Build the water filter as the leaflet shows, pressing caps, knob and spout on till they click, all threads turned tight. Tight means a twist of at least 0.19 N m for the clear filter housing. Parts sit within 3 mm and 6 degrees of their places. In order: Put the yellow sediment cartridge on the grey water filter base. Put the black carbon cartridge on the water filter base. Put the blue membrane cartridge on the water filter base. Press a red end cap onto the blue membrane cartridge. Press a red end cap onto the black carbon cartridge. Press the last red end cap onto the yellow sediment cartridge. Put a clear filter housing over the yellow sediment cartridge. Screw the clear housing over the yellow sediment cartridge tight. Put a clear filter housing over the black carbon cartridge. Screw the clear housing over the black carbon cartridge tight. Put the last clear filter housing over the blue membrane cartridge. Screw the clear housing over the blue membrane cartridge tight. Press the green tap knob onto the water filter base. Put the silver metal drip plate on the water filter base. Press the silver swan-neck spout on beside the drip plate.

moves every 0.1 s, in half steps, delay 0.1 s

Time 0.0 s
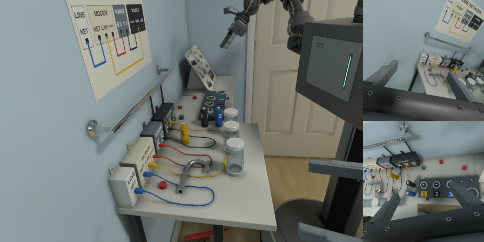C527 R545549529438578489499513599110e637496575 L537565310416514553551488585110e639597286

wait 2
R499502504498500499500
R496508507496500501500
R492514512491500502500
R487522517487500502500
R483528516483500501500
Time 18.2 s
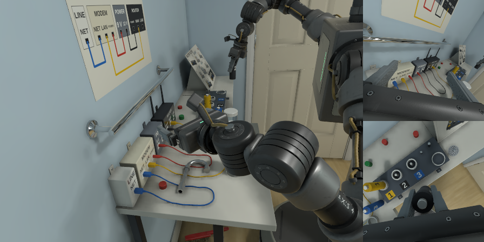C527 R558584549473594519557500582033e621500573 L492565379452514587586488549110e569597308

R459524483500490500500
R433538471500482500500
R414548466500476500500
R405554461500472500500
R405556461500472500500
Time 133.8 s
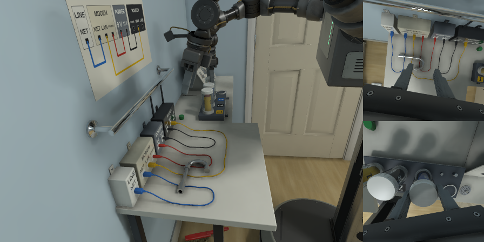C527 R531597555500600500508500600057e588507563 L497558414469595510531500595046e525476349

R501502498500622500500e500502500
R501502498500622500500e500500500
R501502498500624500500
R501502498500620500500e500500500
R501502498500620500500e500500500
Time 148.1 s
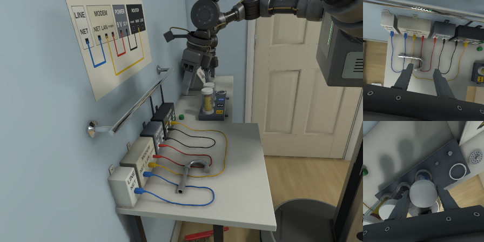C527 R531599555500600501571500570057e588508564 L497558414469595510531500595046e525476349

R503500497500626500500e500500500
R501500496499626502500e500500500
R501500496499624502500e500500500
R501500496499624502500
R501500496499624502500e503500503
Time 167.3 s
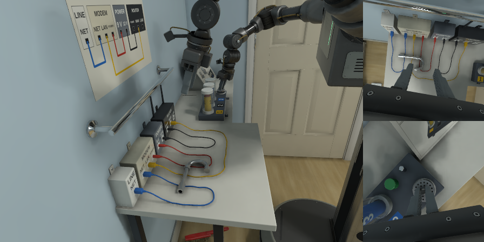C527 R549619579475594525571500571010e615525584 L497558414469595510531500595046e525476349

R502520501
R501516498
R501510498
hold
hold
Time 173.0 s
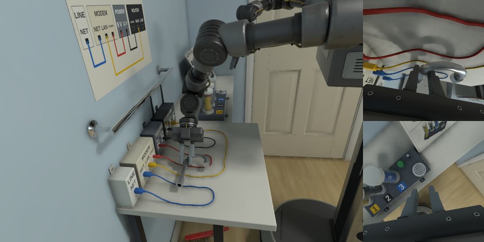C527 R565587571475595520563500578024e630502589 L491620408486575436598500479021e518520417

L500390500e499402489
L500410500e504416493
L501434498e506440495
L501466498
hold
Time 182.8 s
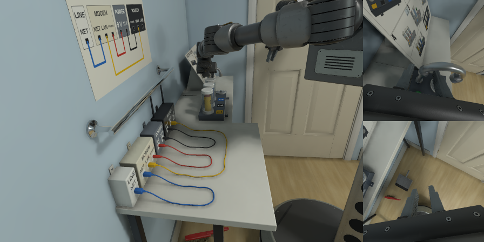C527 R625587592485595529588500547024e692502583 L531598584516566574598500479042e530533473

hold
L496482480
L491464460500500500508
L489438440
L497424428500500500522
L507412429
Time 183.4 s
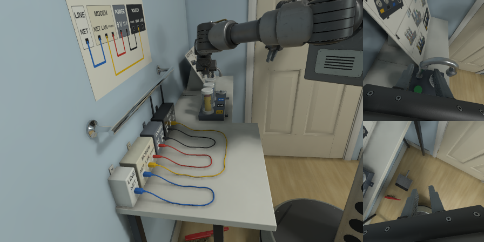C527 R625587592485595529588500547024e692502583 L530590576515566574598501479056e517525462

L513414435500502500507
L517426451
L513446464
L506472481
hold
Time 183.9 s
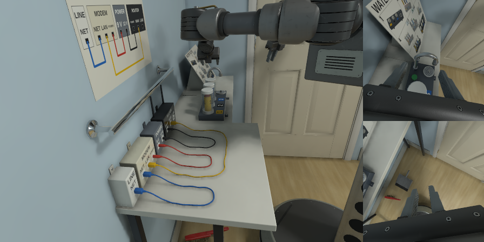C527 R626587592485595529588500547024e692502583 L533573563515566574598501479070e509514452

hold
hold
hold
hold
hold
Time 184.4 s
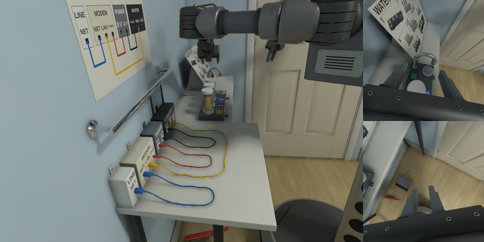C527 R626587592485595529588500547024e692502583 L533572563516566574598501479070e509514452

hold
hold
hold
hold
hold
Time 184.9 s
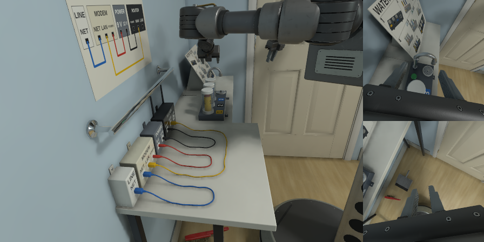C527 R625587592485595529588500547024e692502583 L533572563516566574598501479070e509514452

done
